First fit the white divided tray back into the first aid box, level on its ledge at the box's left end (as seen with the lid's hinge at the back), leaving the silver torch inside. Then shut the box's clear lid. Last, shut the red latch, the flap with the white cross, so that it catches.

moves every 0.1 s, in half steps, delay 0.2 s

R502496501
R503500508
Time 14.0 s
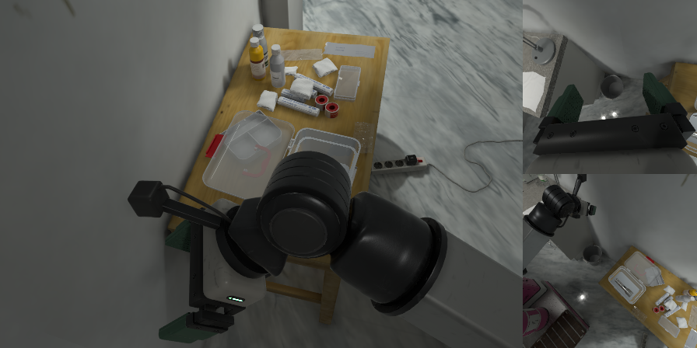C557 R469600281426566486490510599094e526577277

R505504518499498502493
R508510535498496504500
R512516554500494504490
R514524573500492504500
R516532592500490504491
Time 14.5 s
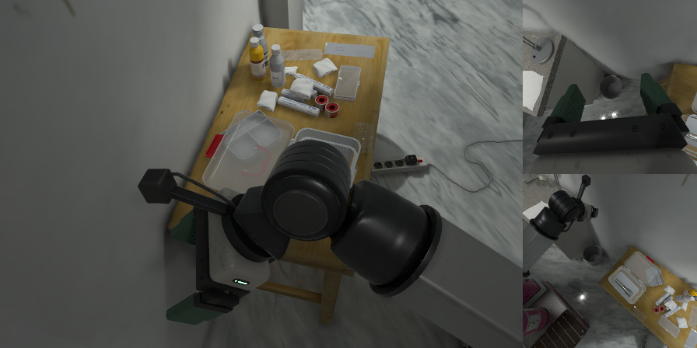C557 R470602286425564484488511599077e526579282

R517538603500490504500
R517540608500490504490
R517542610501488503500
R518540611501488503491
R518540611501488503500
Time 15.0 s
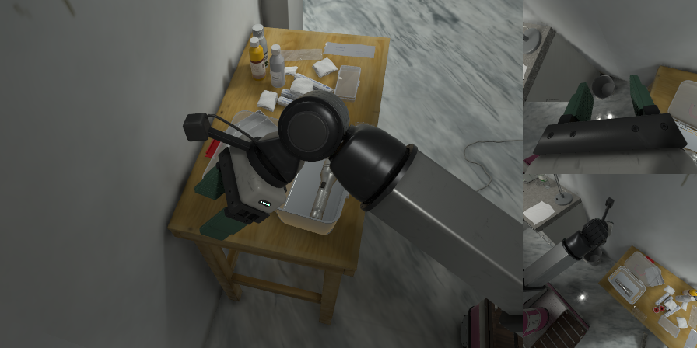C557 R473613313425561476478510597058e529589307

R518540611502488501491
R518542611502488501500
R517542610502488501490
R517542610500490500500
R518542611503490499500
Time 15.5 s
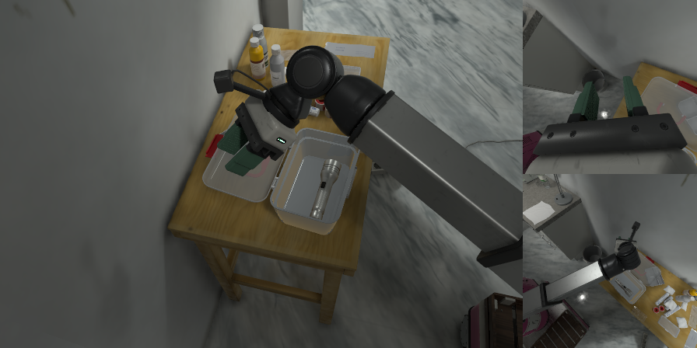C557 R478626346427560467465508593030e531602345

R518542611503488499500
R517542610503488499500
R518544611503488499500
R518544611503488499497
R517546610504488497500
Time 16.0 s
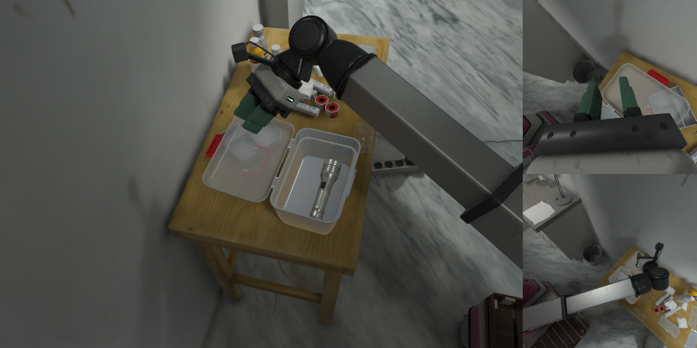C557 R482639376431561460455507589030e532613377

R517548608504488495500
R515552604505486494500
R515556604506484492500
R509562597506486492500
R506572589508488493500
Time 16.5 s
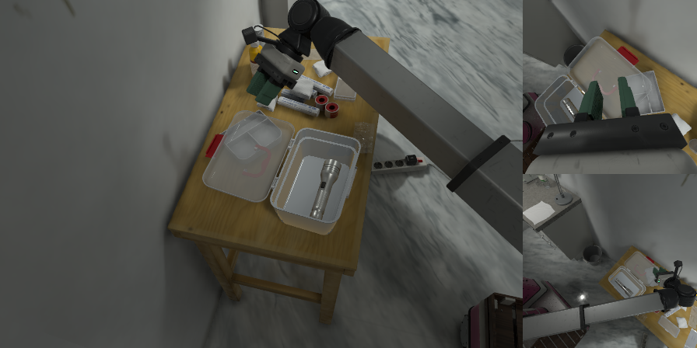C557 R486652403439565455445506583027e531622402

R501578573510492494500
R494578559511496496500
R491572542510500498500
R489562528507504499500
R491544514506504501500
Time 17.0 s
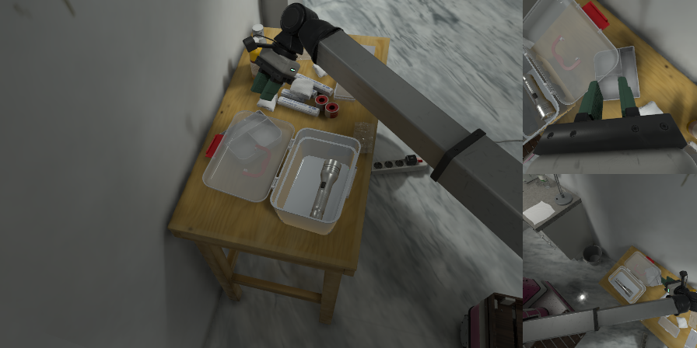C557 R485675425446572456439502579027e526640425

R497518505504502500500
hold
hold
hold
hold
hold
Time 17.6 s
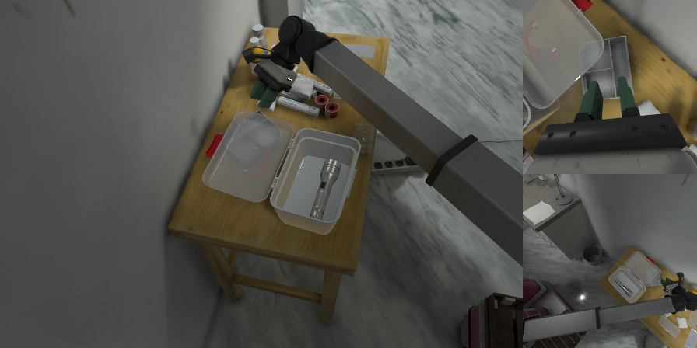C557 R484681427445573459440500580027e525645426

R503492499
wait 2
R500498500
R498506499
R497516496
R494532495500502500500
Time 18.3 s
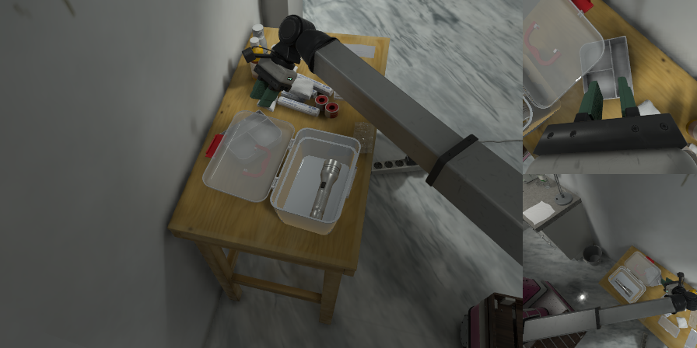C557 R484681426445573459440500580027e524646425

R489546495
R487552494
R490550493499502502500
R494542495
R498536499
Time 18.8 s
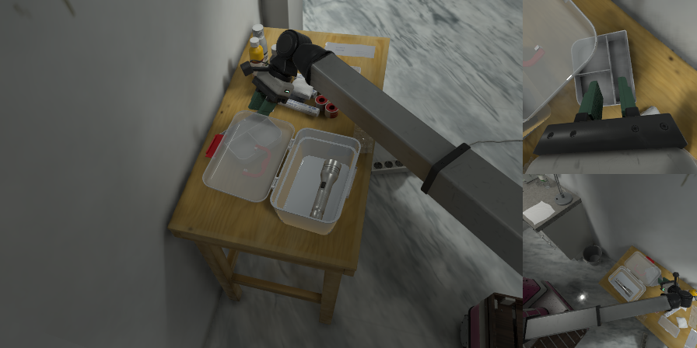C557 R481691425445573460441500581027e522654424

R500528500
R502518501
R502508501
hold
R503496499500500500473
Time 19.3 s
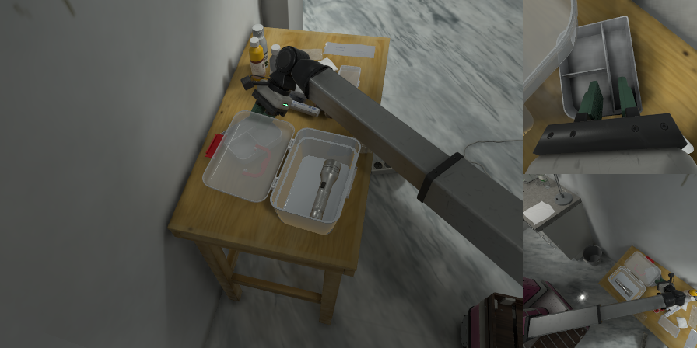C557 R480702425444573460442500581027e522664423

hold
hold
hold
hold
hold
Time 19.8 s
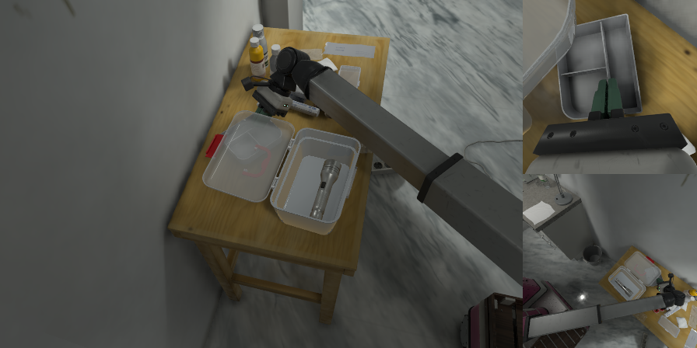C557 R480702424444573460442500581001e522664423

R499490502500502500500
R500482504500504500500
R501472512500512500500
R503462521502524501500
R508460535503536499500
R512462545503544499500
R518468551502548501500
